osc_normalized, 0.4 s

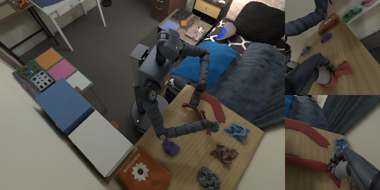R 580 -86 59, 2 1 -100, 80 60 2, 0, tips 17 44 122, 23 58 126, 4 56 125, -12 51 122, -27 54 109. L 366 26 59, 0 -2 -100, -3 100 -2, 0, tips 15 -46 121, 17 -59 126, 4 -55 125, -13 -51 122, -27 -53 110. Base. Camera 280 -610 1310, -24 37 -90, 87 49 -3

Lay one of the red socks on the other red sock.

[0.099, 0.305, 0.086, 0.000, 0.000, 0.000, 1.00, 0.000, 0.010, -0.004, 0.000, 0.000, 0.000, -0.003, -0.008, -0.003, 0.000, -0.006, 0.000, -0.001, -0.006, 0.000, 0.105, 0.319, 0.087, 0.000, 0.000, 0.000, 1.00, 0.000, 0.000, 0.000, 0.000, 0.000, 0.000, 0.000, 0.000, 0.000, 0.000, 0.000, 0.000, 0.000, 0.000, 0.000, 0.000, 0.000, 0.000]
